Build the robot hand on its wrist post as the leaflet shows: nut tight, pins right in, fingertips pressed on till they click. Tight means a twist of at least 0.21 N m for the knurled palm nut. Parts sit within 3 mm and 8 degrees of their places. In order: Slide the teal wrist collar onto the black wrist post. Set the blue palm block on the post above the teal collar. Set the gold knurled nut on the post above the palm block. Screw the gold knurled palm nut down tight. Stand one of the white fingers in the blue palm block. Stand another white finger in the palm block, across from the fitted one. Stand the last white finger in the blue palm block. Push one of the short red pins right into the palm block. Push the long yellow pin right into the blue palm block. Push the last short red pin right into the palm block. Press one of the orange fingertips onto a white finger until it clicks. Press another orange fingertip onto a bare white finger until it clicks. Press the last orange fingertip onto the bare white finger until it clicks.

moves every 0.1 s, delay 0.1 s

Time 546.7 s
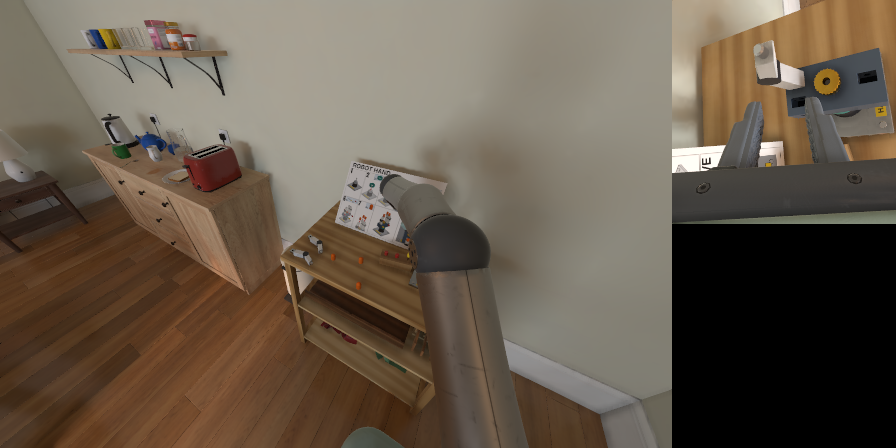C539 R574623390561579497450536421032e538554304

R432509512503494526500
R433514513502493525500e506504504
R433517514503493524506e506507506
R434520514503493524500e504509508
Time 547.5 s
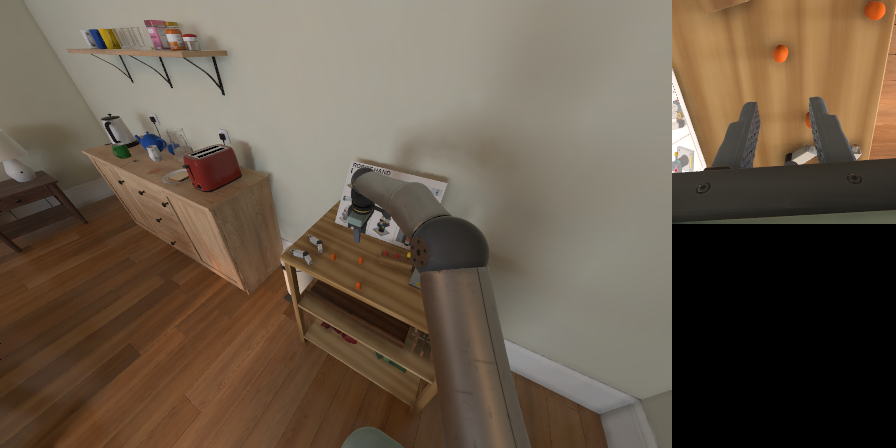C539 R515636401493599512452507412038e540559309

R440521512506494520500
R443520511506494520500
R445519511506494520500
R447518512506495519500
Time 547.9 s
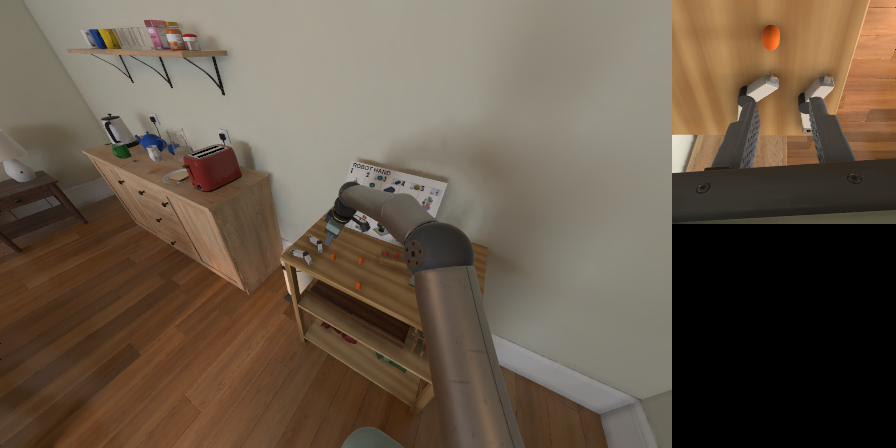C539 R492643405467593517459502409038e540565313

R451516511506496518500
R462513508505497514500
R475509506504498510500e506519509
R488505503
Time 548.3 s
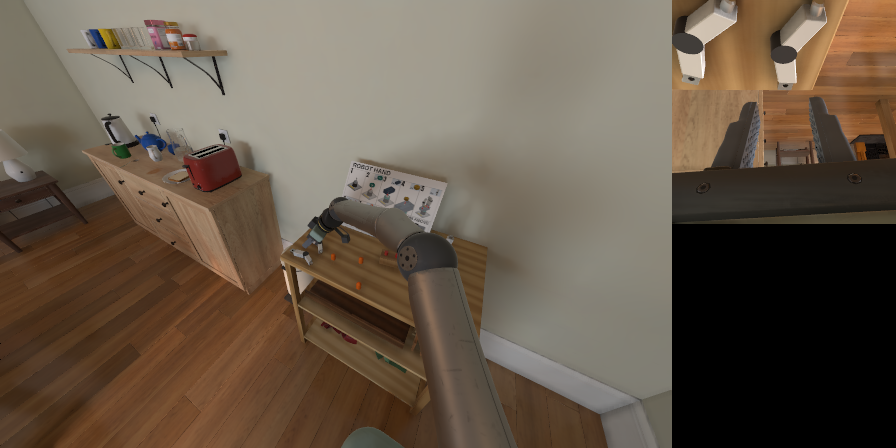C539 R471650410444580521465500406038e541576319

R497502501501500502500
hold
hold
hold
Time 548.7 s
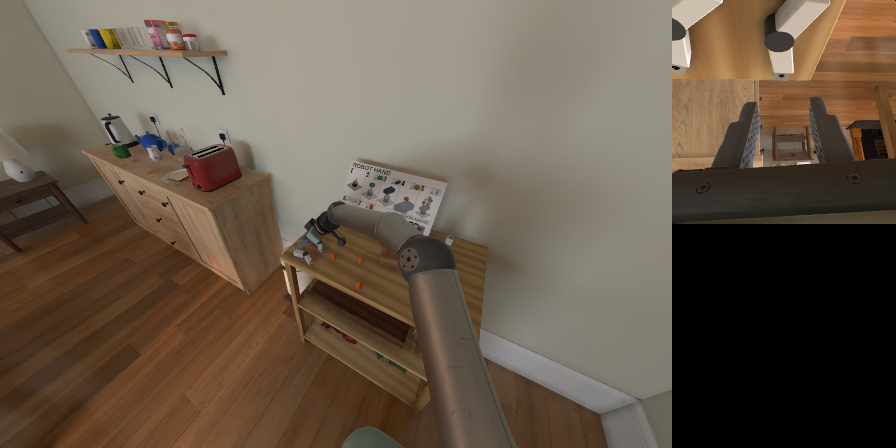C539 R468651411440577522465500406038e542578321

hold
R498508501
R495516502
R493522502500499500500
R492524503
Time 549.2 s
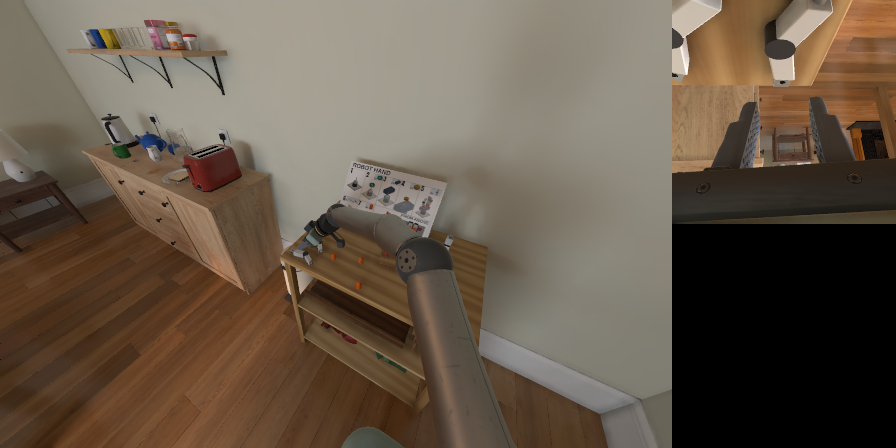C539 R466656411440577522466500406038e541583322

R492524503
R492522502
R494518502
R495514502
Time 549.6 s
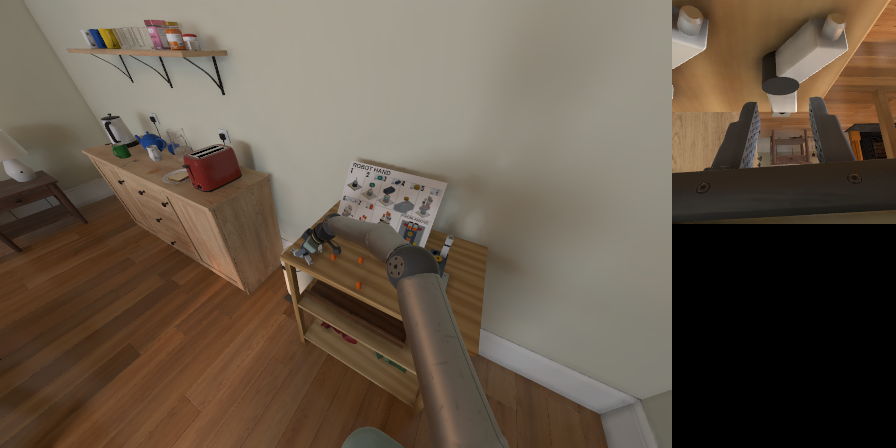C539 R463665412440577522466500406038e538588324

R498507501
R500502500
hold
R500500500500500500462
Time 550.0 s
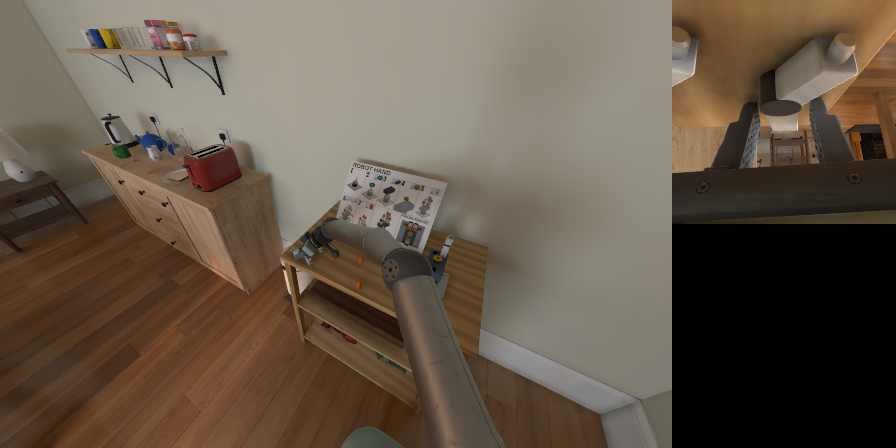C539 R462669413440577522466500406038e537591325

R500500500
hold
hold
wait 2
R500490500
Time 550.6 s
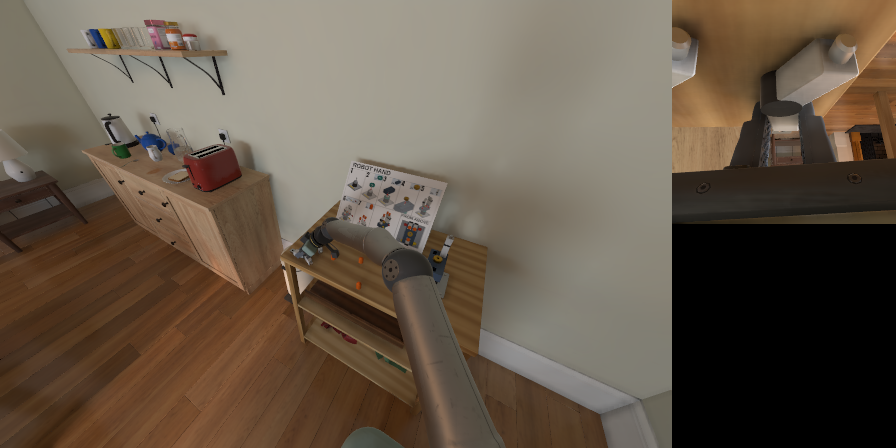C539 R462669413440577522466500406021e537591325

R502480499501499500500
R512471496507493498500
R523467493513487496500
R531464489518482494500
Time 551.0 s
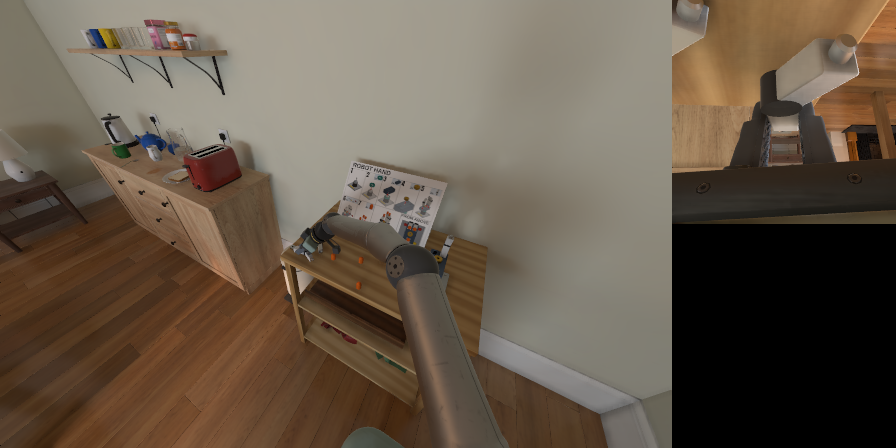C539 R466659411440576523473508404021e543581322

R535466487521479493500
R537467487521478493500e543473483
R538468488521478492500e542477482
R539471487521479491500e540479480
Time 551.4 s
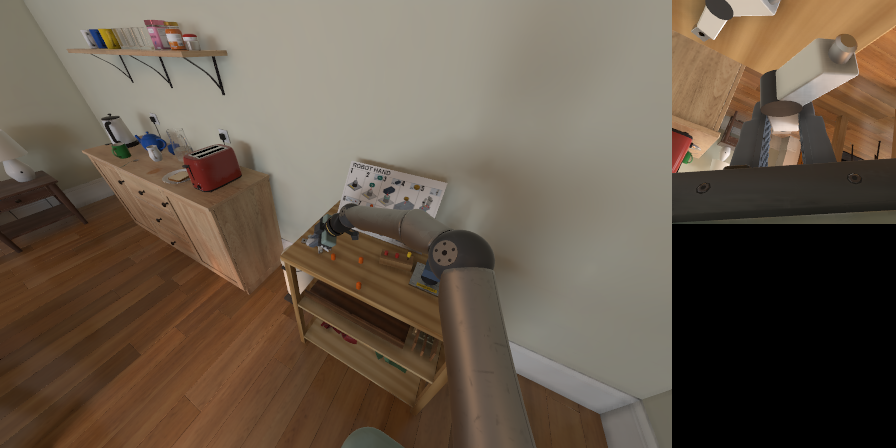C539 R479646407440575528502537407021e556570316

R540473486521479491500
R541476486521479491500
R542478486521479490500
R542481485520479489500
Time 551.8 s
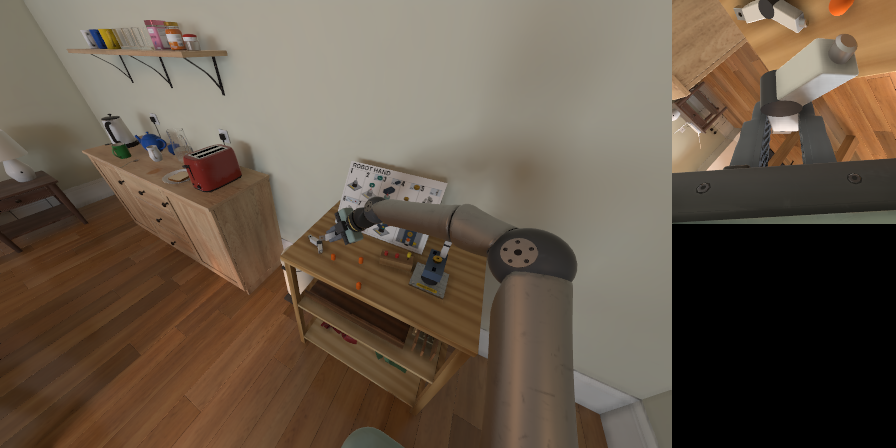C539 R497634400440573534536562430021e574562306

R543483485520479489500
R544485485520479489500
R545487485521479489500
R544488485521479488500e539507473
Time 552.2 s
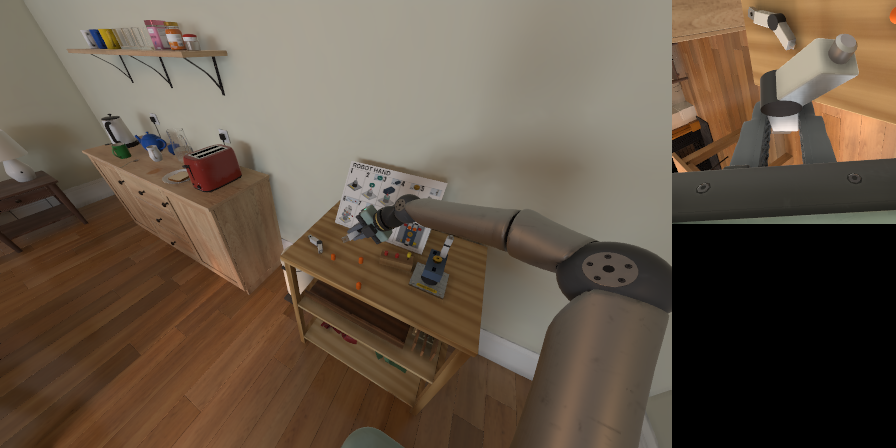C539 R519625393441571538567569474021e595559291

R544489485520479488500
R545491485520480488500
R546493485520480487500
R544496485520480487500
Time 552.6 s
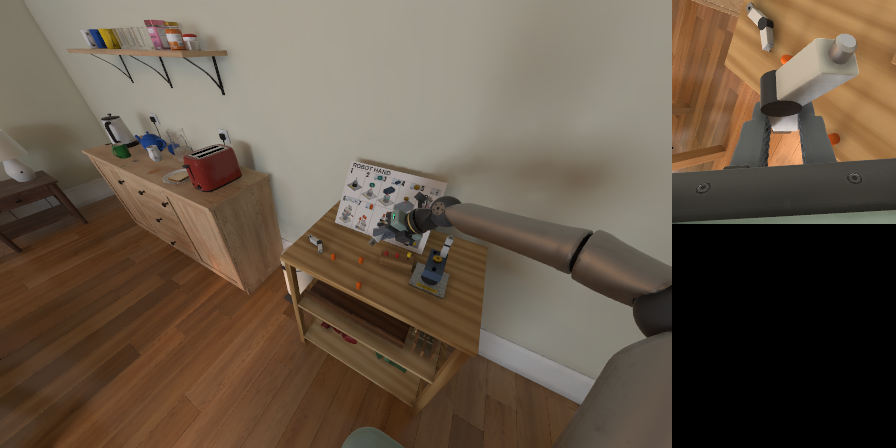C539 R539620386442570543581556519021e611563278

R543500486521480487500
R542503486521480487500
R540506486520481487500e530531475
R538511487520481486500e528535477
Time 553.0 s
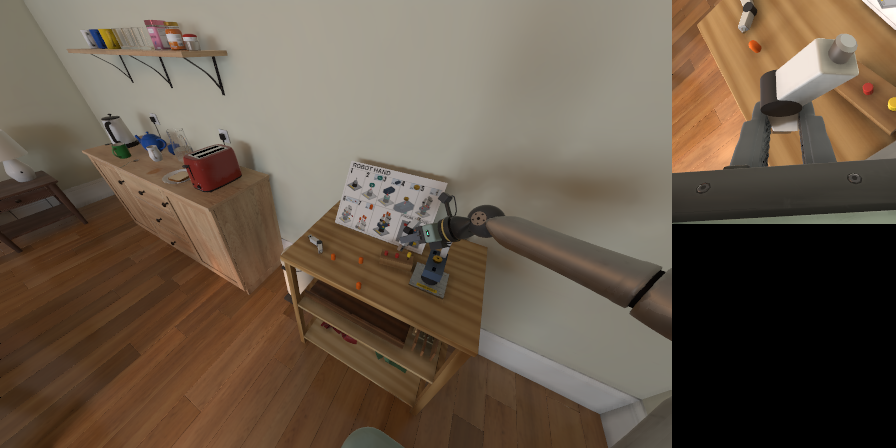C539 R559620379443567547578526557021e625575265

R538514487521481486500
R537516488521481487500
R534517488519483487500
R524519492514488490500
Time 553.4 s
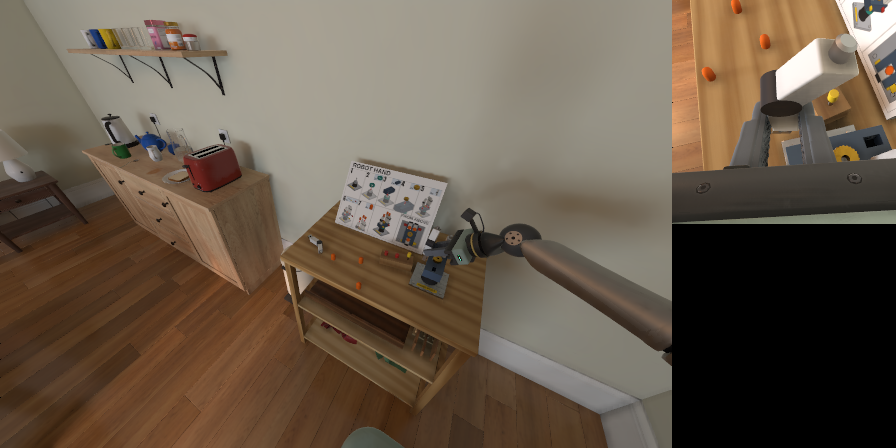C539 R576627373442563551559489580021e635592255

R513517495508493494500
R505511499
hold
R500500500500500500500
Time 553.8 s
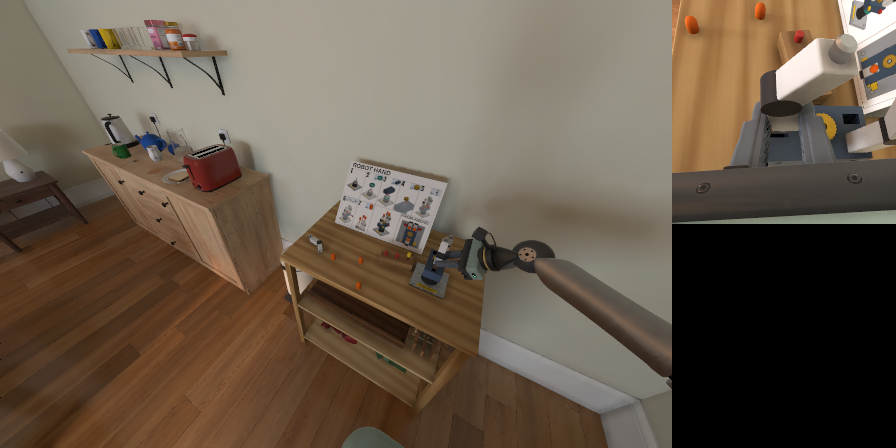C539 R581633371442563552550476583021e637597253

hold
R500500500
R500502500
R500505500
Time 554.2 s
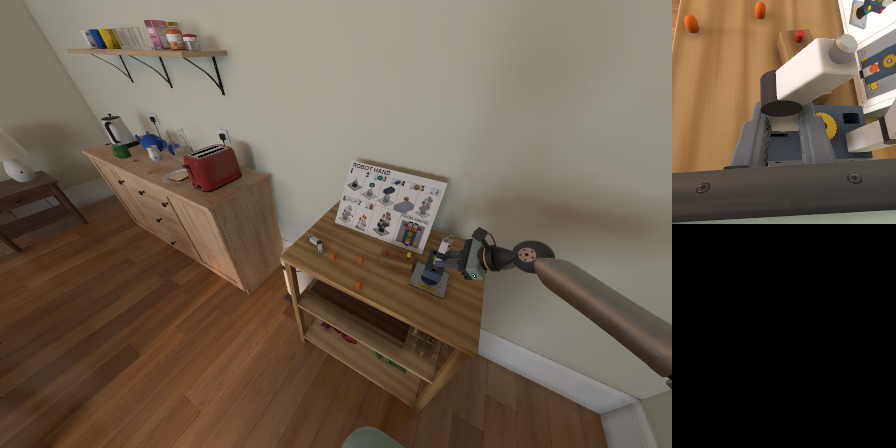C539 R581633371442563552550476583021e637597253

R500506500501500500500
R500505500
R500505499
R500506499
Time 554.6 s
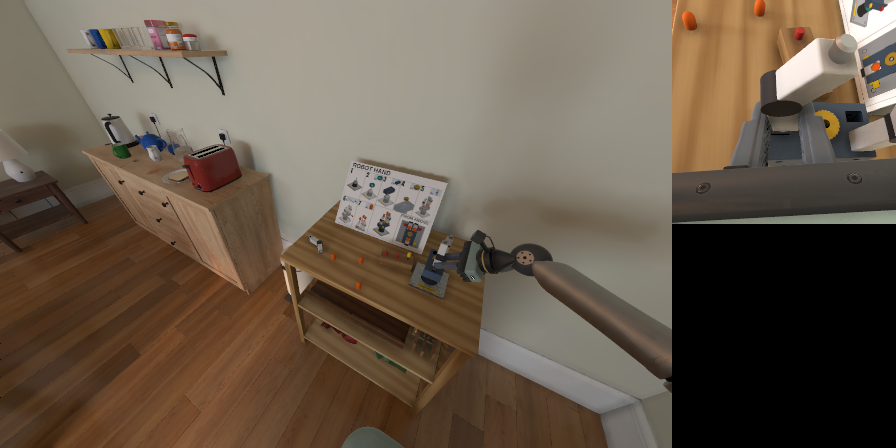C539 R581635371442562553550475583021e638598253

R500506500
R500506500
R500505500
R500505500
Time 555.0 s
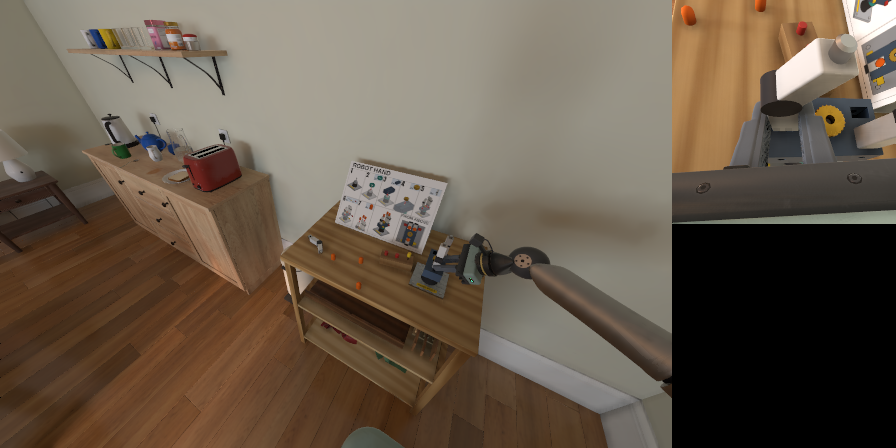C539 R581638371442562553550475583021e638600253

R500505500
R500505500
R500505500
R500505500
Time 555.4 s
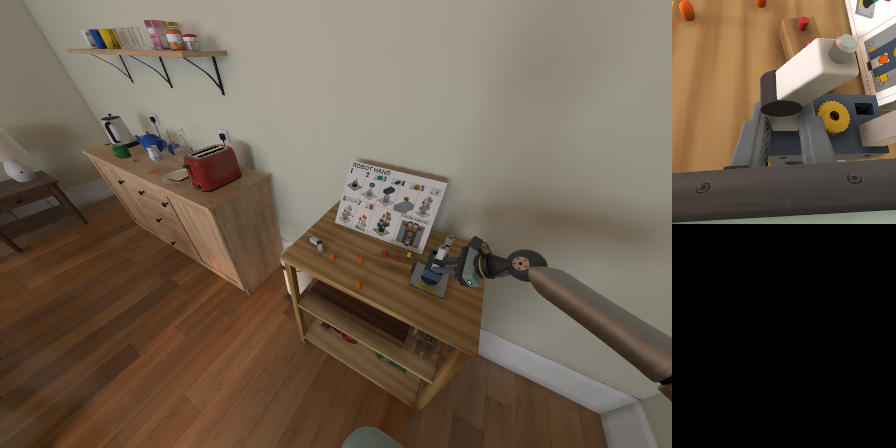C539 R581640371442562553550475583021e638601253

R500503500
hold
hold
R500502500500500500512
R500501500
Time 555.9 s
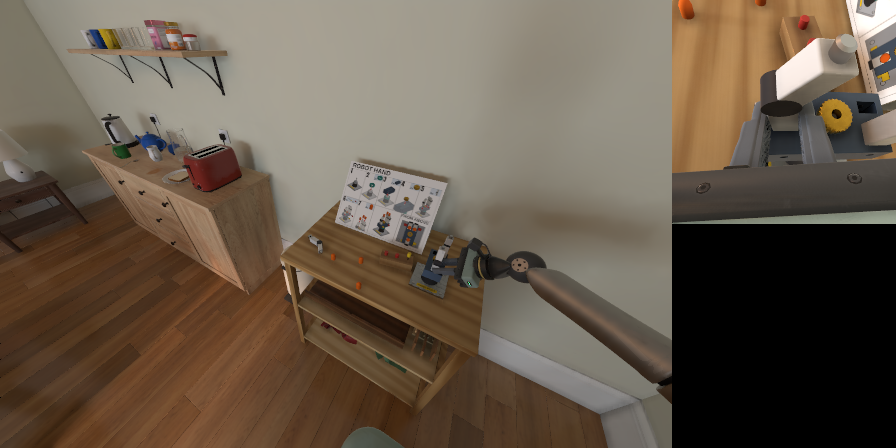C539 R581641371442562553550475583021e638601253

hold
R500499500
hold
hold
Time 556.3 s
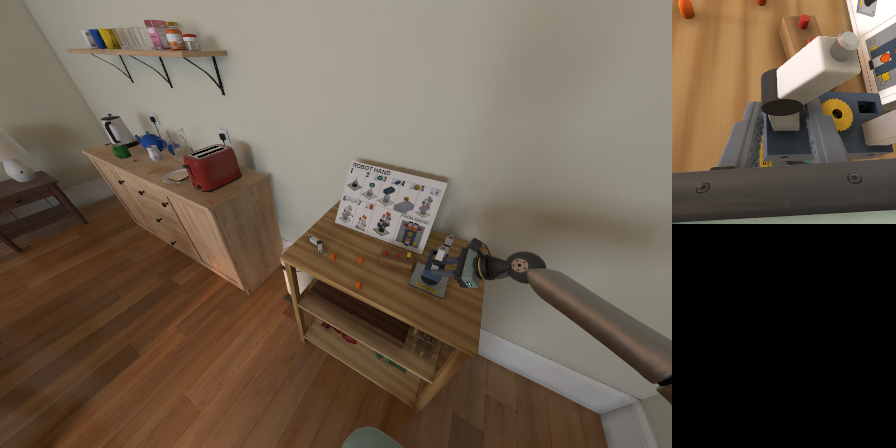C539 R581641371442562553550475583033e638601253

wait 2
R506494495
R511487488e503500485
R511480481497503500500
R504474477493506500500
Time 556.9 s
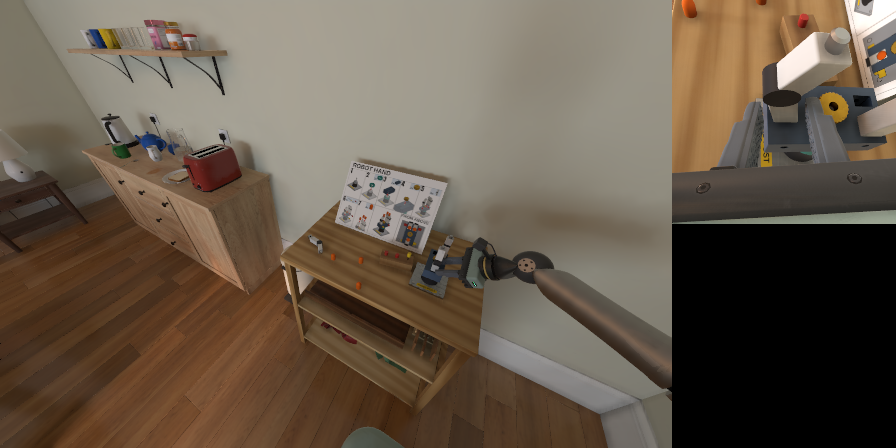C539 R584637367442562553550476583033e639599247

R483472478488511500500
R463475485485516501500
R448488500486517501500
R442501515489515500500
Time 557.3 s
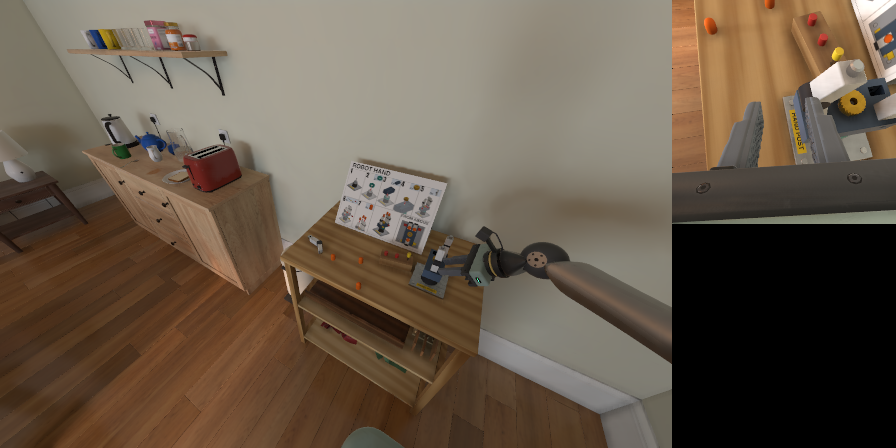C539 R577627360451570551564489576033e633579244

R441508524491513500500e453450547
R444511527494513500506e448459549
R448513530496512499500
R449514531497512499500
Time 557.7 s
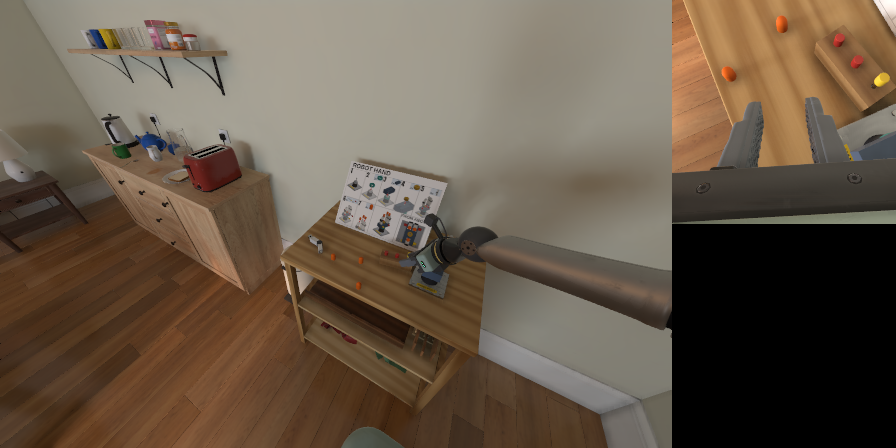C539 R548630371463578551580499560039e605551268

R451515531497511499500
R453515531498511499500
R455515532498511499500
R454514533498510499500e447506538
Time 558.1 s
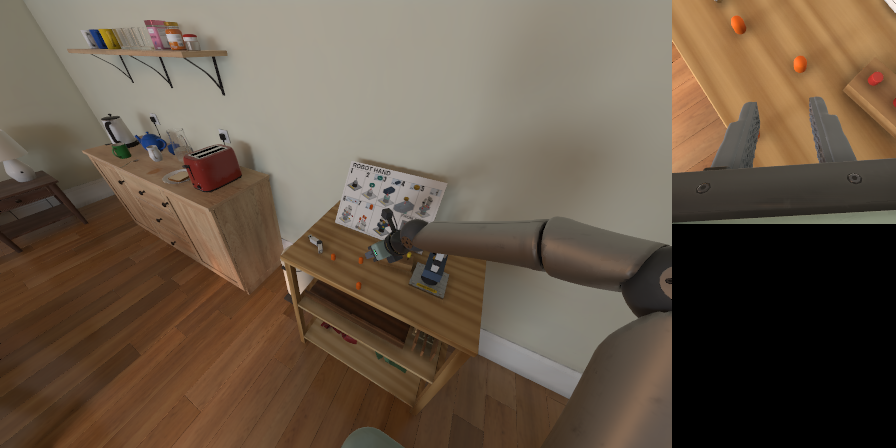C539 R529636383472580552588500547039e583545283

R456516533497510499500
R457516532497510499500
R458515532498509498500
R459516532499509498500
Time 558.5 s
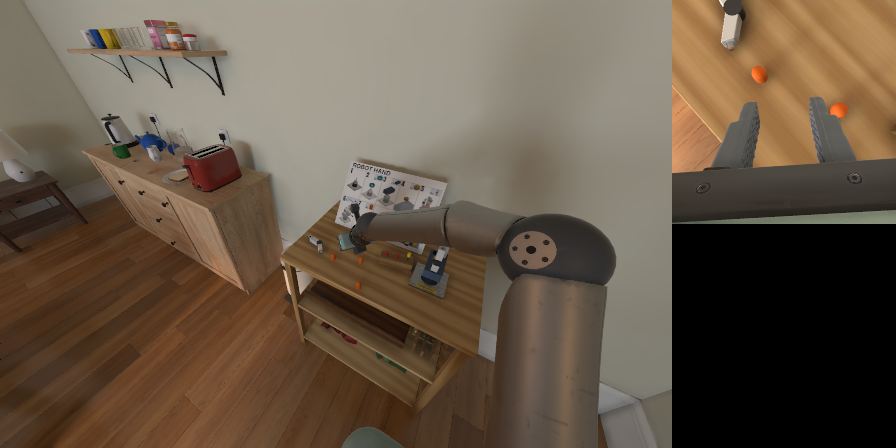C539 R509642397481583553595501533039e561550299

R459517532499509499500
R460516530498508499500e463536528
R469514524498507499500e471533522
R479510517500505499500
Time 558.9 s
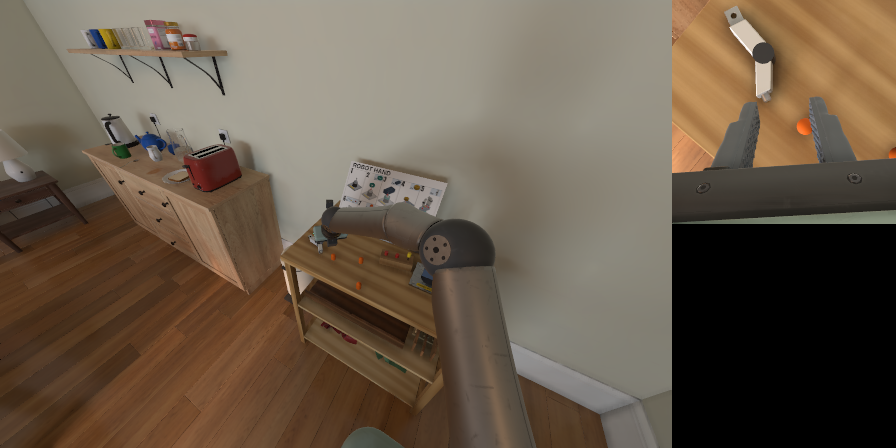C539 R489649412490585552598501519039e541566313

R490506509
R498503503500501500500
hold
R500501500
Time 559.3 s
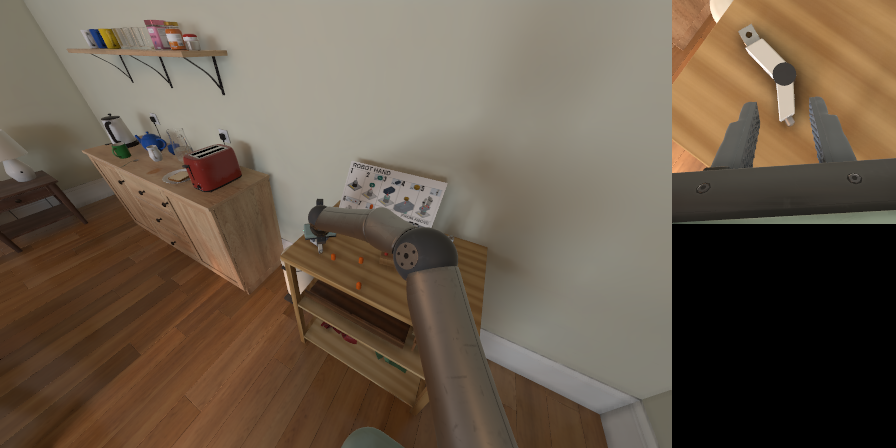C539 R485651416492585553599500515039e537569315

hold
hold
hold
R501500501
hold
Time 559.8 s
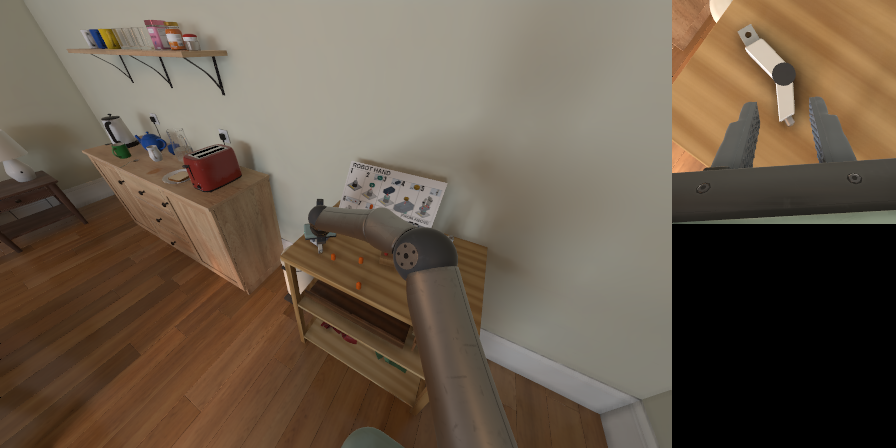C539 R485651416492585553599500515039e537569315

hold
hold
R499508502
R499516504
R499523506
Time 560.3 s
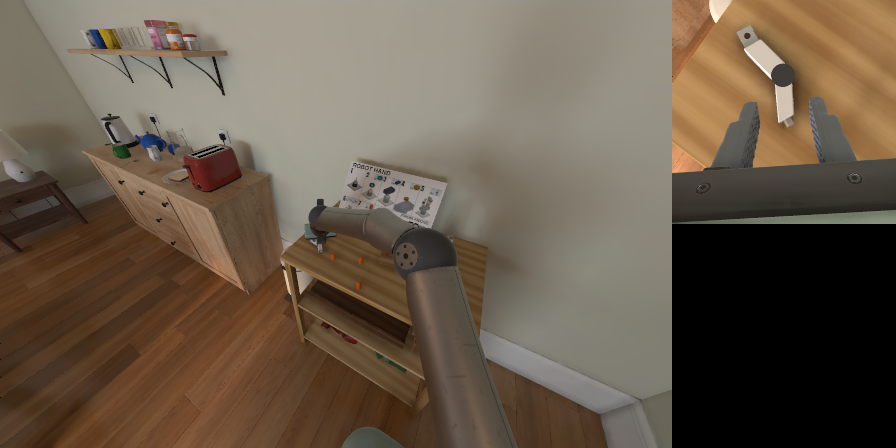C539 R485652417492585553599500515039e537570316

R499524507
R498525507
R498522506
R499518505
